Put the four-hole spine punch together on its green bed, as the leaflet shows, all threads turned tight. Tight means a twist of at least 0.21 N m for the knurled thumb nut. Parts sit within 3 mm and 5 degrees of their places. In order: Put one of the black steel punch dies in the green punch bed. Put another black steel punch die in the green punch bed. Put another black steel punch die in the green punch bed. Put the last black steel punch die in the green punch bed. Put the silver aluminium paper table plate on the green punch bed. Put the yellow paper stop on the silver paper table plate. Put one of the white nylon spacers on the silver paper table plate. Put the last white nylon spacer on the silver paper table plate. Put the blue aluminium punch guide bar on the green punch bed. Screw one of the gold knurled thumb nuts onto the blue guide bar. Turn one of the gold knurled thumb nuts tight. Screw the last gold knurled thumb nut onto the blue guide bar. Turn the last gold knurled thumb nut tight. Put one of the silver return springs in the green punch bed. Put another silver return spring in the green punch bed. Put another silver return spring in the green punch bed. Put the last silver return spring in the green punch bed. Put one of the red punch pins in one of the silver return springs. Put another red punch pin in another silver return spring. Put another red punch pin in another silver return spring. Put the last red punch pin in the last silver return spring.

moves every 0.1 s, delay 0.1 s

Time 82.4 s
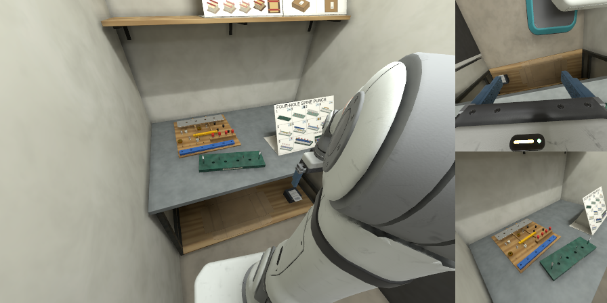C542 R571617343500600500402500482110e529518271

hold
B503500501
B510500503
B518500507
B527500511
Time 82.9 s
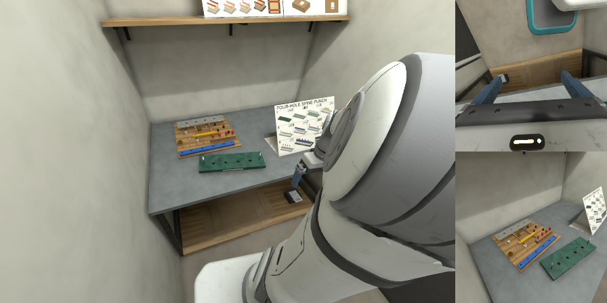C542 R571617343500600500402500482110e529518271

B535501517
B542501521
B548501522
R500500500 B551501525
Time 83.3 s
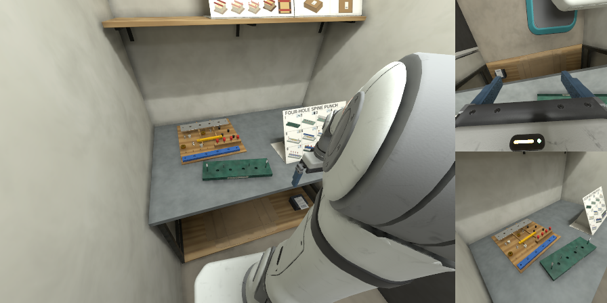C542 R571617343500600501402500482110e529518271

B552501526
B552501526
B549502525
B545502525
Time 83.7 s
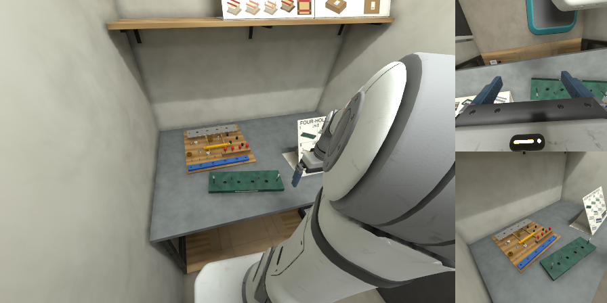C542 R571618343500600500402500482110e529518270

B539502521
B531503516
B523503512
B514504505
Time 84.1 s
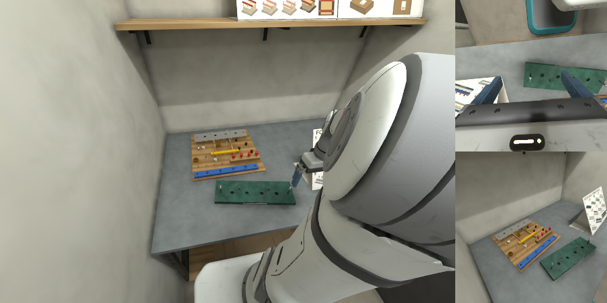C542 R571618343500600500402500482110e529518270

hold
hold
hold
hold
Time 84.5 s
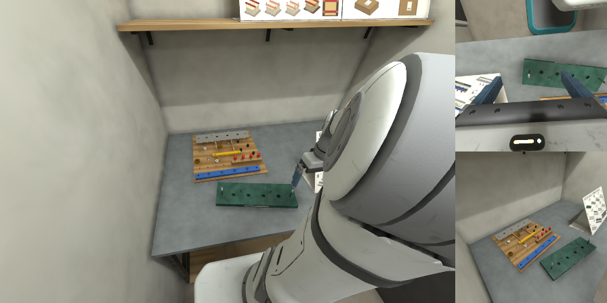C542 R571617343500600500402500482110e529518271

hold
hold
R497499508 B500500500
R493499519
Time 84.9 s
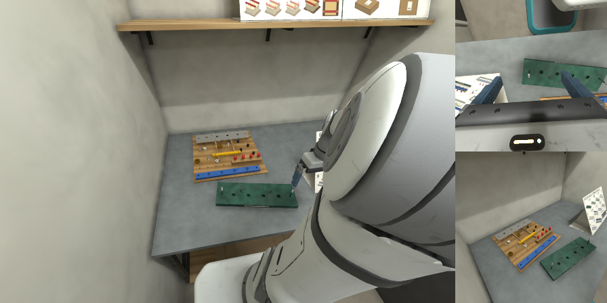C542 R571617344500600500402500482110e530518271

R489506531
R487515539500500500460
R485521547500500500460
R483523551500500500460
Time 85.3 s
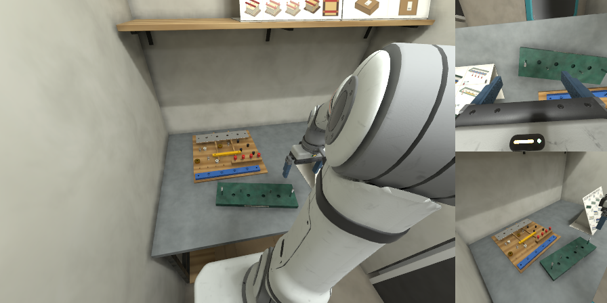C542 R565623360501600500402501482110e535518285

R482524551
R482524551501500501460
R482524552501500501460
R482524552501500500460
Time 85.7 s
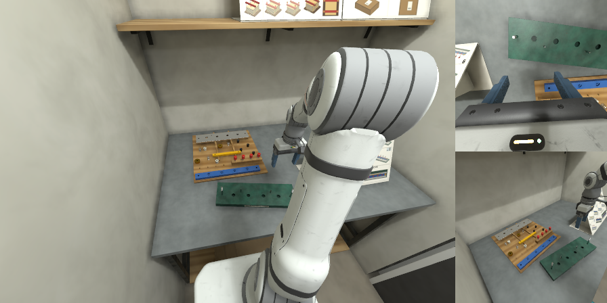C542 R557633382500600499402500482075e539524307

R482524552501500500460
R482524551501500500461
R482524551
R482524552
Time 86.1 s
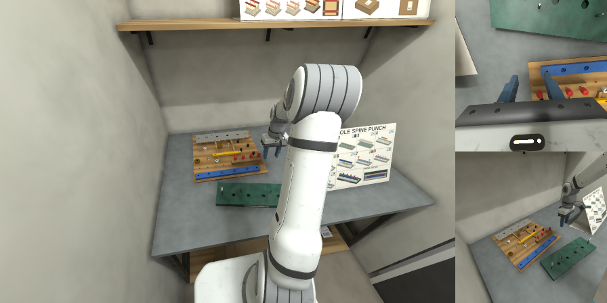C542 R549643404500600499402500482039e538534327

R483524552
R483524551
R483524549
R485524545
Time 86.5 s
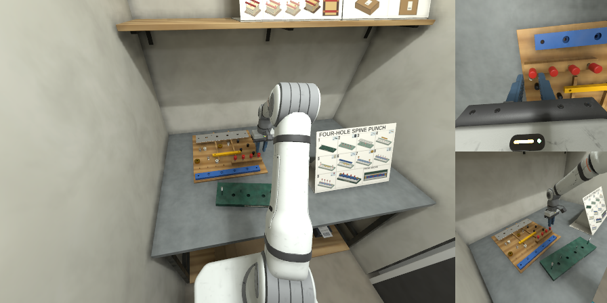C542 R541654426500600499402500482027e536549346

R489523534
R493521521
R497512510
R499505503
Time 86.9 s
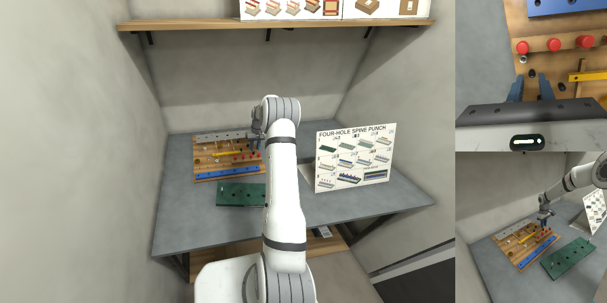C542 R538662436500600500402500482027e534560354

R500500501
hold
hold
hold
R500505499
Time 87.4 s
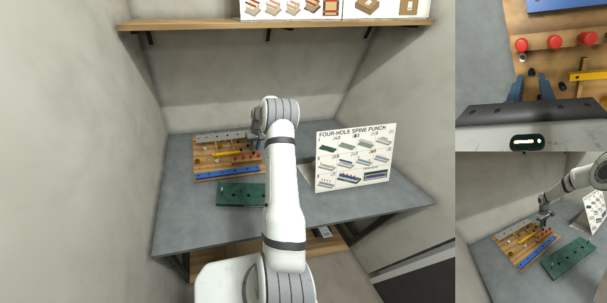C542 R537662437500600500402500482027e534560355

R500511499
R500515500
R499513500
R499507500
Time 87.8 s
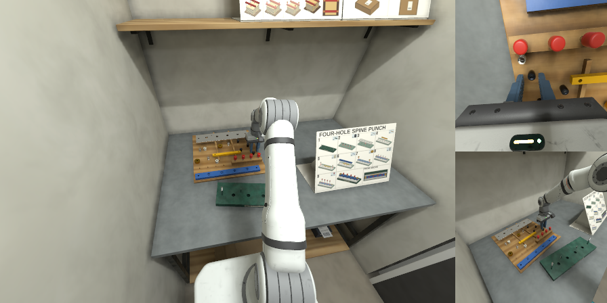C542 R537667437500600500402500482027e534562356

hold
hold
R500500500500500500485
hold
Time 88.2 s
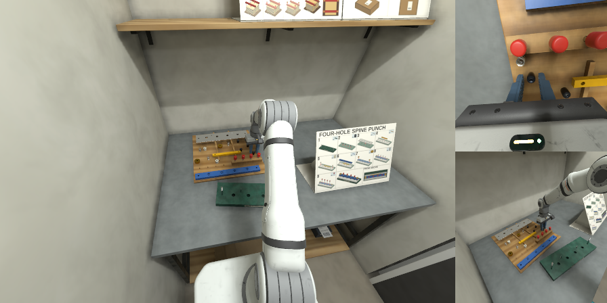C542 R537668437500600500402500482027e534562356

hold
hold
hold
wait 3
R501488499500500500490
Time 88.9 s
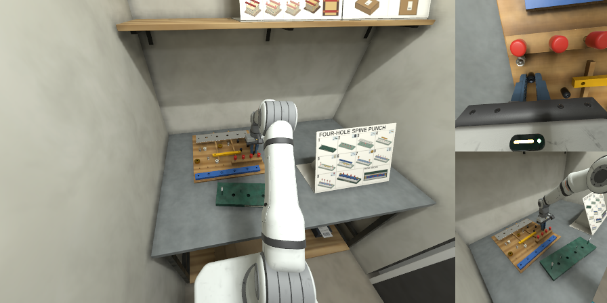C542 R537668437500600500402500482015e534562356

R501475500
R500465500
R500463498
R500469488
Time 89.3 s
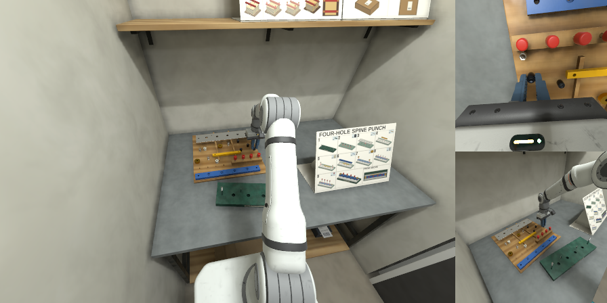C542 R537655436500600500402500482015e534556352

R501479475
R502491460
R502499449
R502503443
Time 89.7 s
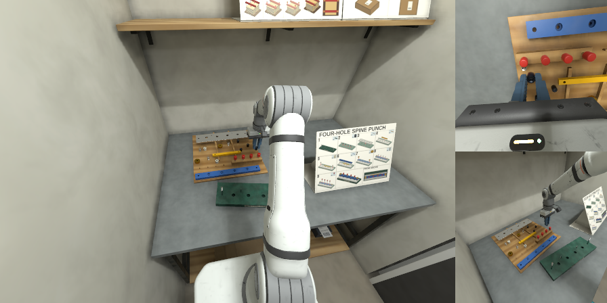C542 R538650421500600501402500482015e534544340

R502504441
R503505440
R503505440
R502505440
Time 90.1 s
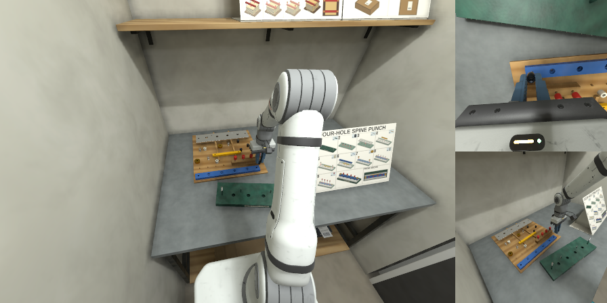C542 R539653395500600501402500482015e534532325

R502505441
R502506443
R502507447
R501509459
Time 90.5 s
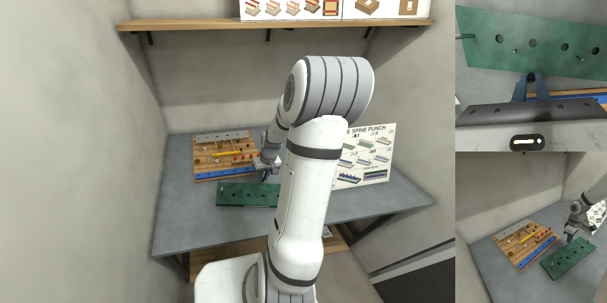C542 R541655370500600501402500482015e535525311

R501510473
R501507487
R500503496
R500501500
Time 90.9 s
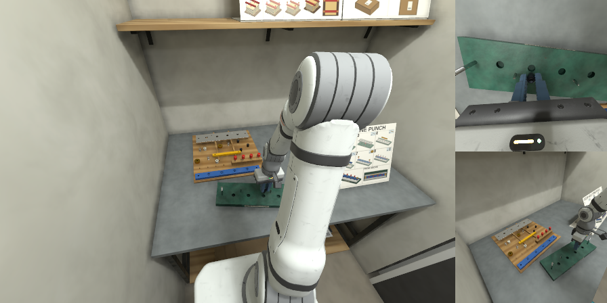C542 R541658363500600500402500482015e535524309

hold
hold
hold
R500508498
R499516496
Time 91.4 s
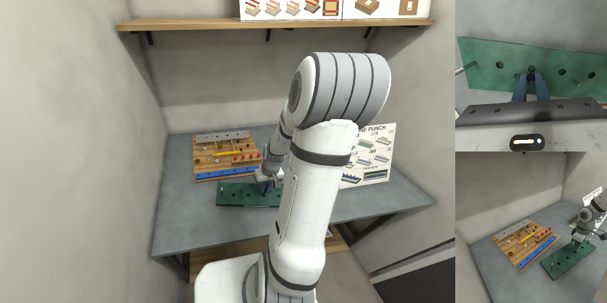C542 R541659363500600500402500482015e535525310

R499516496
R500512498
R500509500
R500509500
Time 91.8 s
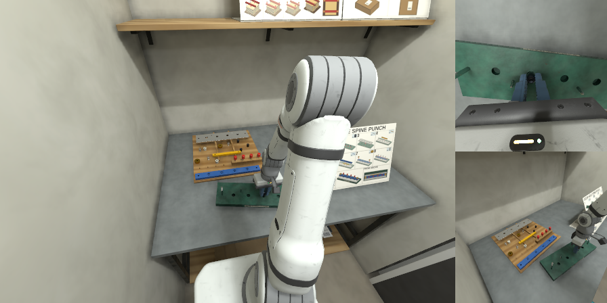C542 R541665362500600500402500482015e535527315

R500506500
hold
hold
R500499500500500500510
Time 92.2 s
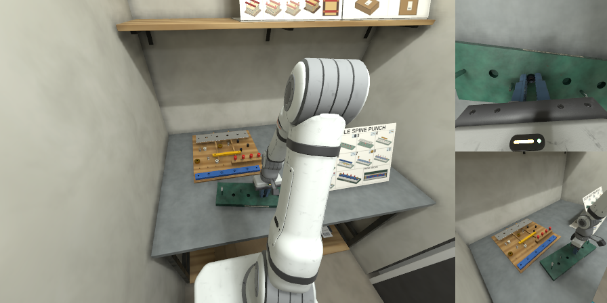C542 R541668362500600500402500482015e536528317

hold
hold
hold
R500498500
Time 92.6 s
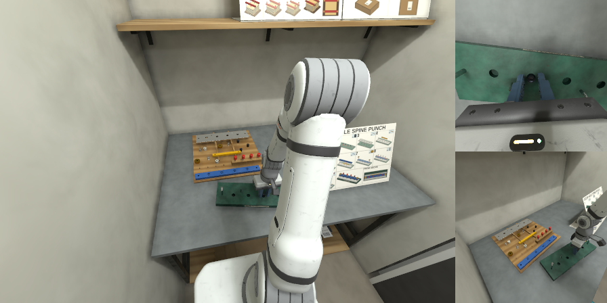C542 R541667362500600500402500482025e536528316

R500489501
R499479506
R495476521
R490481537500500500503
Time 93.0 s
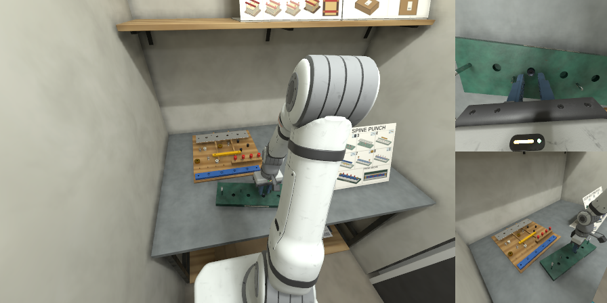C542 R540660366500600501402500482025e534526313

R486488551
R485492559
R485494562
R484494562
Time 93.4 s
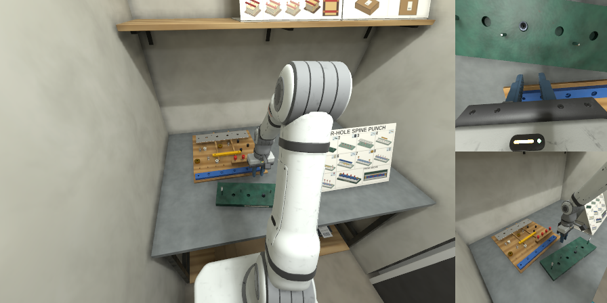C542 R533656390500600500402500482028e532531324

R484494561
R484494561
R484494562
R484494562
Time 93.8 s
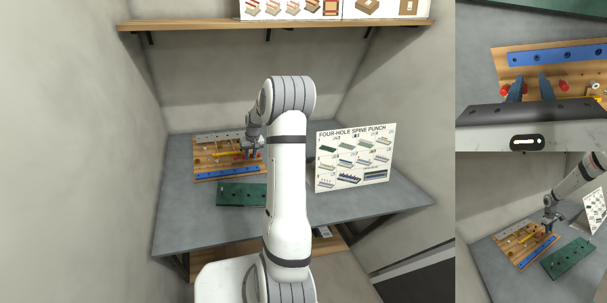C542 R526653417500600500402500482028e528543339

R485496561
R486498557
R488507544
R492516530
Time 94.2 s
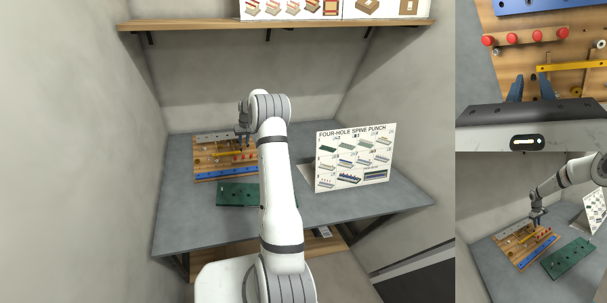C542 R520653440500600500402500482028e525559354

R497523515
R500525505
R500516500
R500506500
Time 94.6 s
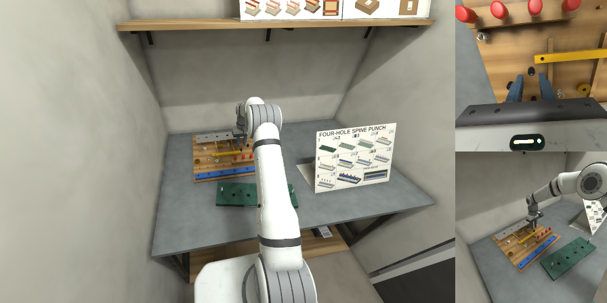C542 R519662444500600500402500482028e525566359

hold
hold
R500506499
R500511499
R500514499
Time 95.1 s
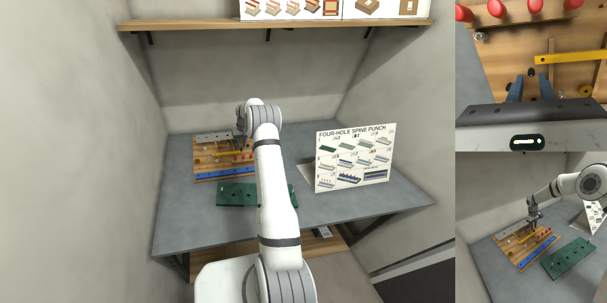C542 R519664444500600500402500482028e525567359

R500513499
R500508499
hold
hold
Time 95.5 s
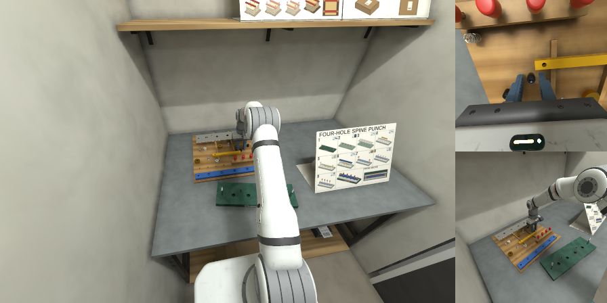C542 R519668444500600500402500482028e525569360

R500500500500500500484
hold
hold
hold
hold
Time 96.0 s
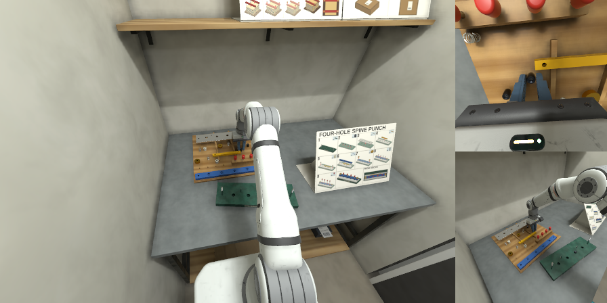C542 R519668444500600500402500482016e525569360

hold
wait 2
R500487500500500500490
R500474500
R500465499
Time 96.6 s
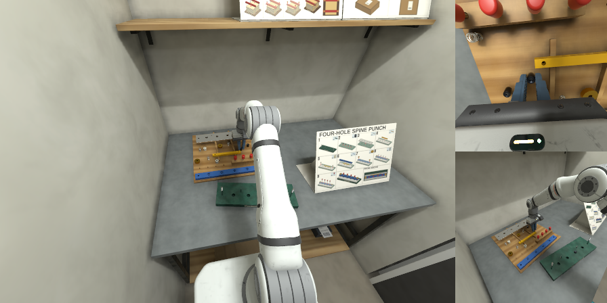C542 R519663444500600500402500482015e525566359

R501464496
R501471484
R501480470
R502490455
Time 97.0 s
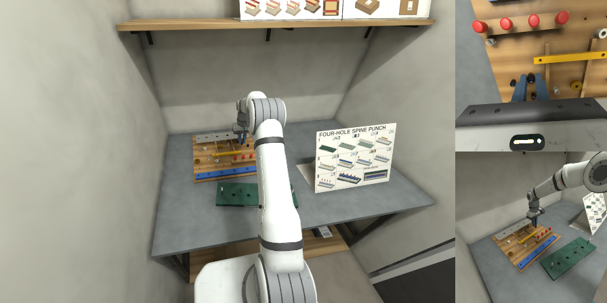C542 R519651437500600501402500482015e525556351

R503496445
R503499440
R503500439
R503501439
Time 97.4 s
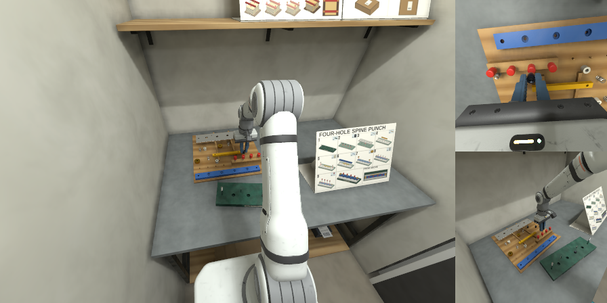C542 R521650412500600501402500482015e526539335

R503501439
R503501440
R503500440
R503501440
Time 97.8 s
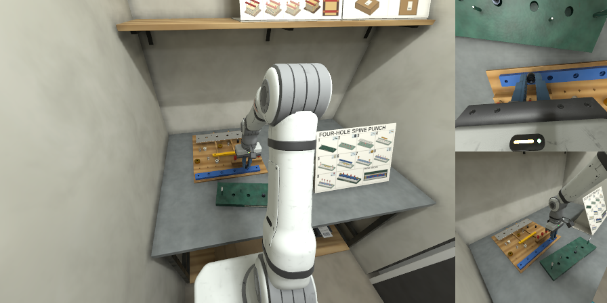C542 R522651386500600501402500482015e527528318

R502503442
R502508452
R502515464
R501520480
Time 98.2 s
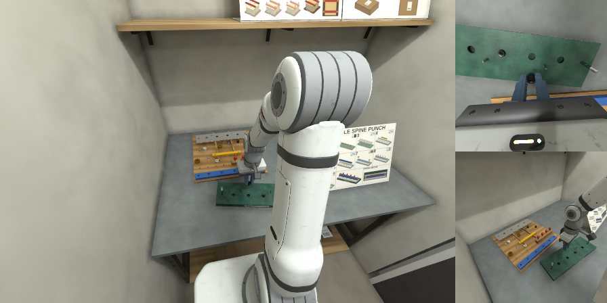C542 R523655365500600501402500482015e528523307

R500521493
R500514499
R500505500
R500500500
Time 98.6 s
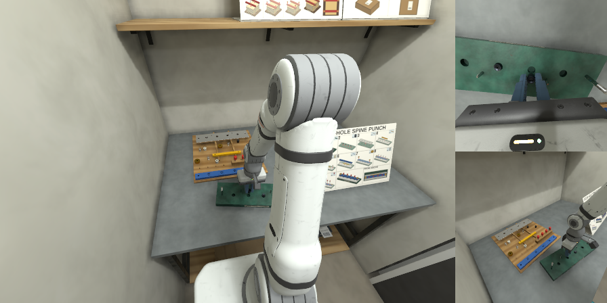C542 R523661363500600500402500482015e528525311

hold
hold
hold
R500505497
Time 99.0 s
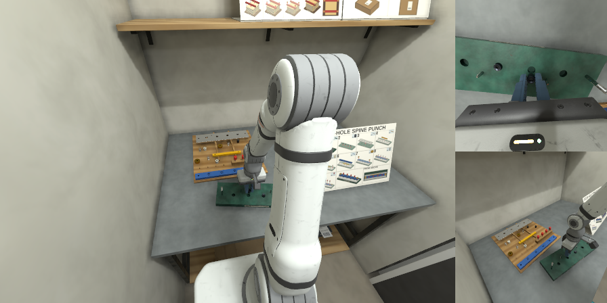C542 R523661363500600500402500482015e528525311

R500510496
R500511497
R500509499
R500509500
